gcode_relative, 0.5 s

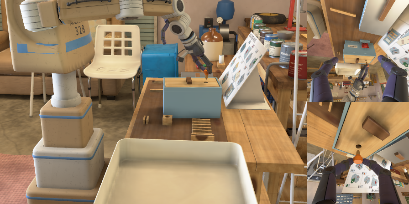R 592 3 194, 47 31 -83, -55 83 0, 19, tips 0 -18 146, 0 18 146. L 468 231 264, 15 -52 -84, 96 27 0, 102, tips 0 60 146, 0 -59 147. Base. Camera 498 -1470 608, -8 93 -35, 100 8 0

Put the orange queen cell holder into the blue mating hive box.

T1 G91 G1 X-2.1 Y0.1 Z-29.9 A0.0 B0.0 C0.0 S4.5
T2 G91 G1 X0.0 Y0.0 Z0.0 A0.0 B0.0 C0.0 S102.9
